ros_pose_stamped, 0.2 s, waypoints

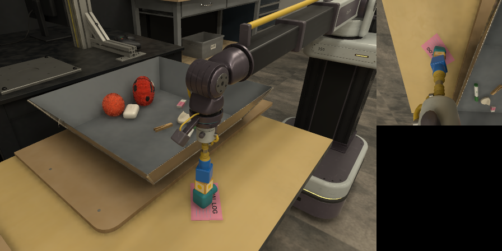R 982 -24 129, 0 0 -100, 31 -95 0, 0. Camera 1387 268 519, -65 -55 -52, -64 77 -1
pose: {position: {x: 0.9822, y: -0.0240, z: 0.1292}, orientation: {x: 0.987, y: 0.158, z: 0.000, w: 0.000}}
gripper: {position: 0.0000}

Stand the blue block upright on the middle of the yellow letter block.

pose: {position: {x: 0.9828, y: -0.0248, z: 0.1282}, orientation: {x: 0.987, y: 0.158, z: -0.001, w: 0.000}}
gripper: {position: 0.0400}
